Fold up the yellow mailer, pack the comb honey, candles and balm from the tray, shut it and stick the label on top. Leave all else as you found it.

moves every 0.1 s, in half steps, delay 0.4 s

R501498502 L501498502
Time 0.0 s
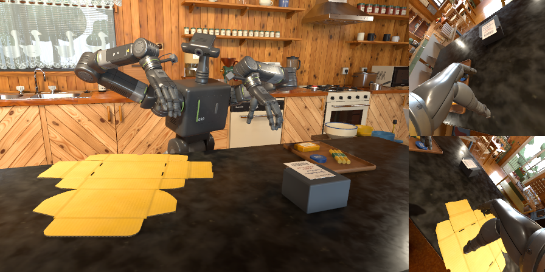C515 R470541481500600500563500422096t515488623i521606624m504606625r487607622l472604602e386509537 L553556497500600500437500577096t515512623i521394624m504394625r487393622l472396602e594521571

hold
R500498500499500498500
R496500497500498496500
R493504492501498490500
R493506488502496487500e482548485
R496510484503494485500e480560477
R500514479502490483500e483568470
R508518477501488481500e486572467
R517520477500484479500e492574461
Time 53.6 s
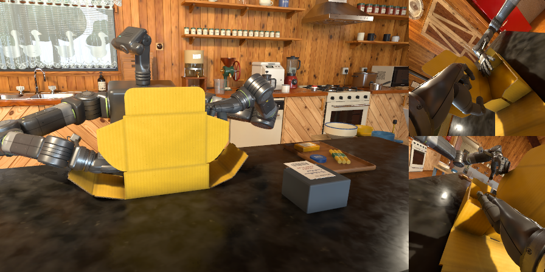C515 R450586436542586528587453514030t555604575i527644597m504653602r482645597l460623584e345560459 L500554443467589468589541522030t516484607i516422608m506457575r490459566l479461559e562554525

Rt501500500 Lt500521515i506477514m499460546
Lt498523508i505483506m500447538
Rt501500500 Li505494501m502456516
Li503498499m502475502
Lm501487499
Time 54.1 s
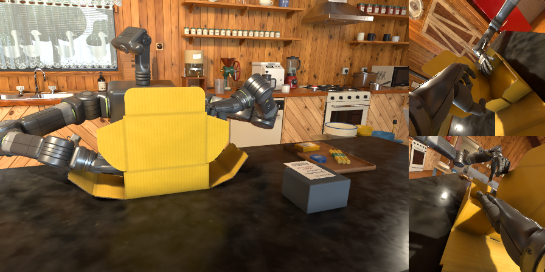C515 R450586436542586528587453514030t556604575i527644597m504653602r482645597l460623584e345560459 L500554443467589468589541521048t517492619i517409622m505452598r490459566l479461559e562554525

Rt499501500 Lt500501500
Rt498501500l499501501
hold
Rt498501500l500499502
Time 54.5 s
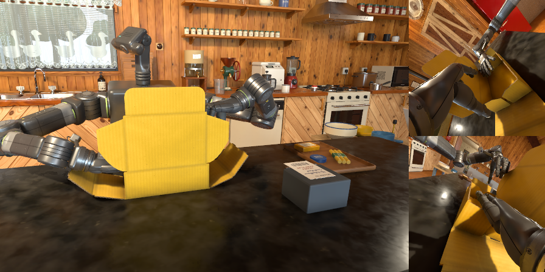C515 R450586436542586528587453514030t558603574i527644597m504653602r482645597l460623584e345560459 L500554443467589468589541521096t515511623i523398626m506398625r490459566l479461559e562554525

Rt499500500
L504498503502500499500t500496501i500500499m500503500
Rt499500500 L530488517509500500500t500490501i500505499m500509500
Rt499500500l500499501 L562478532516500500500t500486501i500508499m500513500
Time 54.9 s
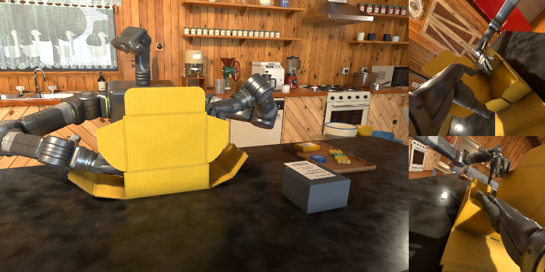C515 R450586436542586528587453514030t557604574i527644597m504653602r482645597l460623585e345560459 L500554443467589468589541521096t515512623i523399626m506393625r490459566l479461559e562554525

Rt498500500 L586470543521498500500t500488501i501507499m500512500
Rt500500501l500501500 L594470548522498499500i501509499m500512500
L598474548522500499500i500512500m500512500e514474529
L597486546521500500500t500498498i500512500m500512500e513478527
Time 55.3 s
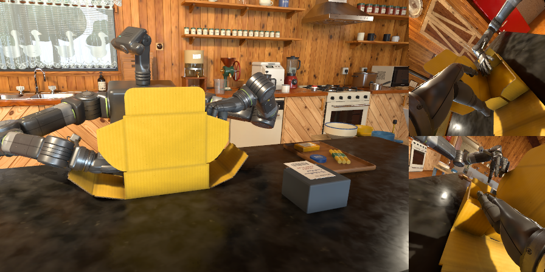C515 R450586436542586528587453514029t554604574i527644597m504653602r482645597l460622586e345560459 L506552446467590473589539524085t515504624i523406626m506402625r490459566l479461559e563553527

L596514540514500504500t500493499i500513500m500512500e514496533
Rt501500500 L590544534506500506500t500490500i500512500m500512500
Rl500501498 L575572524499500507500t500489500i500511500m500512500
Rt499500500 L554586518498500508500t500489500i500505500m500505500
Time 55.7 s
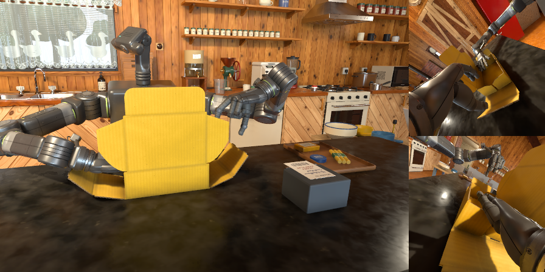C515 R450586436542586528587453514030t555604575i527644597m504653602r482645597l460622587e345560459 L522548454467593484589536529064t515496625i524417625m506416625r490459566l479461559e565549531

L525598509498500508500t500489500i500503500m500504500
Rl499502497 L496592500497500506500t500500499m500501500
Rl499503496 L455558486491500509500t500491498i499506499m500506498r500500499l500500499e500530516
L425516476488500516500t500498500i500501500m500501500r500500501l500501500e497520504
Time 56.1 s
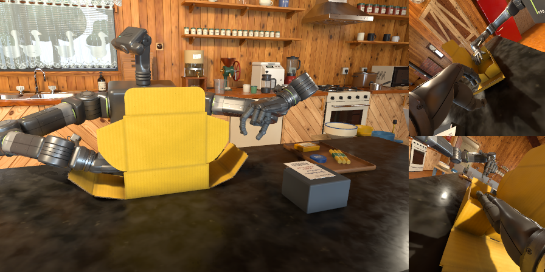C515 R450586436542587528587453514030t557604574i527644597m504653602r482645597l461621588e345560459 L538557460463592487587539530038t515484625i524432625m506431625r490459566l479461559e567551539

Rl499503495 L415474475487502519500t500496500i500499500r500500501
L418454477490502519500t500499500i500499500m500499500l500500501
Rl499503495 L421450478t501485496i499507498m500506497r500500498l500499498
Rt500501500 L423462477t502476492i498512496m499511495r500500497l501500497
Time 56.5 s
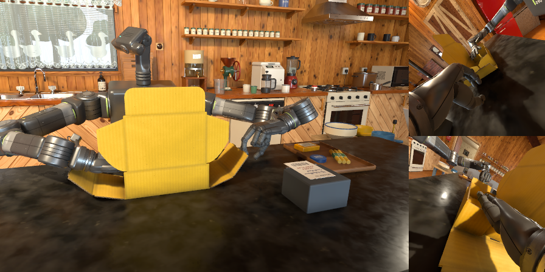C515 R450586436542587528587453514030t554604574i527644597m504653602r482645597l460622587e345560459 L534572459456588483583547528024t515475624i523436625m506436624r490460566l479461559e568560544

Rl499502495 L422472475498500501500t502481494i499509497m499508497r500500497l501499497
Rt501500500l499502495 L423484477t499512504i501492502m500490504r500500502l500500502e491498471
R497514502l500502495 L425496478m501484506r500500502l500500502e491500475
R499512503l500503495 L431504479m501485506
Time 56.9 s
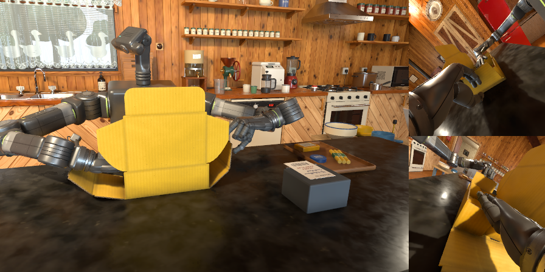C515 R450586436542586528587453514030t555604574i527644597m504653602r482645597l460623586e345560459 L520564455448583479579555525012t516466622i523439624m506440623r490460565l478461558e567561541

R497510504t501500500l499503493 L442512482502500495500i501495501m501494502l500500501
Rl499503493 L454518487503498489500
Rl499503493 L471518493506498485500i500500501
R499512503t501499501l499503493 L482520496506498485500m500501500
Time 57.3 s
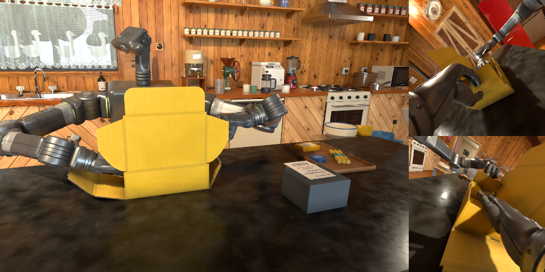C515 R450586436542586528587453514030t556604574i527644597m504653602r482645597l460624584e345560459 L506562450448583479579556525021t515470624i523436624m506433625r490460566l479461559e565561535

Rt499500501l499503493 L490524499509500483500i500501500
Rl499503493 L492532498509500483500m499503499
Rt499500500l500502494 L495538498509500488500m499503499
Rl500502495 L496540500507500496500m500503499
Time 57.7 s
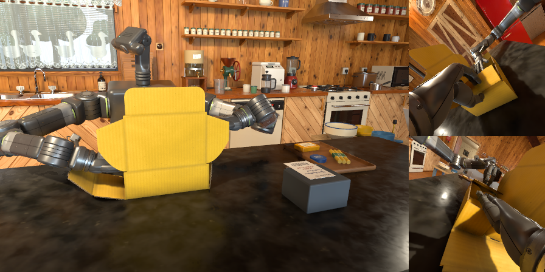C515 R450586436542586528587453514030t557604574i527644597m504653602r482645597l459626580e345560459 L498565448454587481582550527027t515473624i524433626m507429627r490460566l478461560e563561530

Rt498501500l500501496 L498530501m500503499
Rl500501496 Lt500499500
Rl499501497
Rt499500500l499500497 Lm500502500
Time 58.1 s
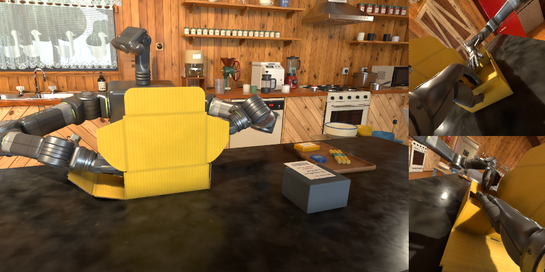C515 R450586436542586529587453514030t556604575i527644597m504653602r482645597l459629577e345560459 L497571448461591485586541530026t515474624i524433625m506432626r490460566l478461560e562559528

Rt501500500l499500497 Lt500498500i500502500
Rt500500499l500500497 Lm500502500
hold
Rl500501496
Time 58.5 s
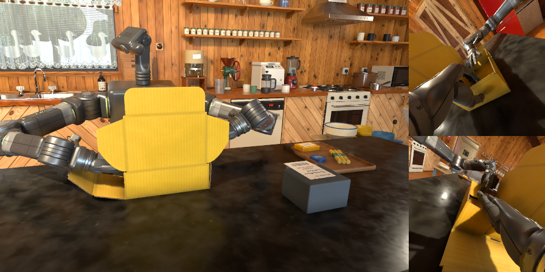C515 R450586436542586529587453514030t555604575i527644597m504653602r482645597l459629577e346560459 L497573448461591486586541530026t515474624i524433625m506433625r490460566l478461560e562561528

Rt499500500l500498500 Li499502500
R497510504t501499501l500498502 L501504502501500497500t500493498i499504499m500503499
R497508504t502499501l501498503 L503504501t501488497i499506498m500505498r500500497l501500497
R497504504l501499504 L505506502501500497500t501485496i499508498m500507498
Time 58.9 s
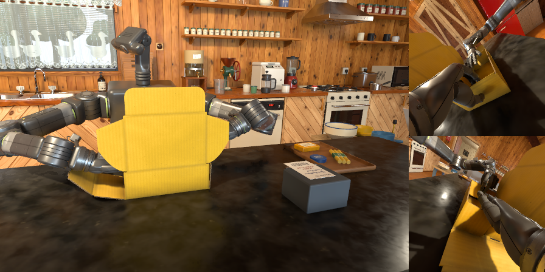C515 R450586436542586529587453514029t554604574i527644597m504653602r482645597l459628575e346560459 L497573448461591486586541530025t515474625i524434626m506433625r490460566l478461560e562561528

R497500504t502499501l501498504 L507504501t501488497r500500497
R499498503t499500500l500498504 L505506502501500497500m499506498r500500497l501500498
R499496503 L506510503i499508498m499507497l500500498e502494503
Rt499501500l500499503 L506516503503500496500t500493498r500500497l500500498
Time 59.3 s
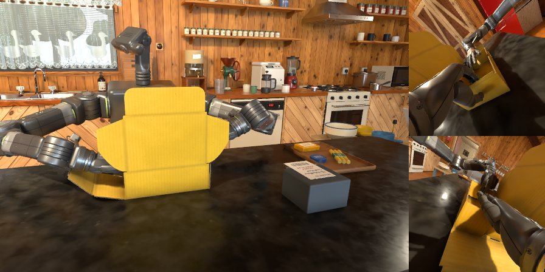C515 R450586436541586529587453513030t555604574i527644597m504653602r482645597l459627577e346560459 L497574448462592487587540530019t515470624i523436625m506435625r490460564l479461558e562561528

L505522502503500496500l500500498
Rl501498503 L504528503503500494500r499500497l500499498
Rl501498503 L504534503502500492500
Rl500499502 L504538503506500490500t501492498i499507498m500506498r500499498l500499498
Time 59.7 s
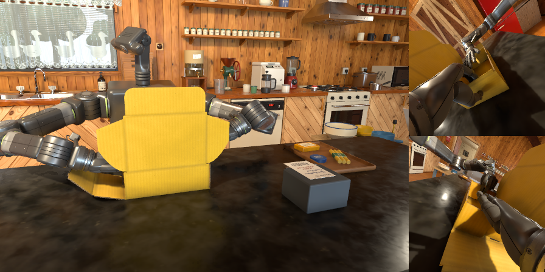C515 R449585436541586530588453513030t555604574i527644597m504653602r482645597l460625582e346560459 L498575448463592487587539530015t515466623i523436625m506435625r491460560l479461555e562560528

Rl500499502 L504542503508500489500
Rl500499501 L504544503509500488500t501493498r500499498l500499499
Rl500500499 L504546503509500488500
Rl500500499 L504546503511500487500
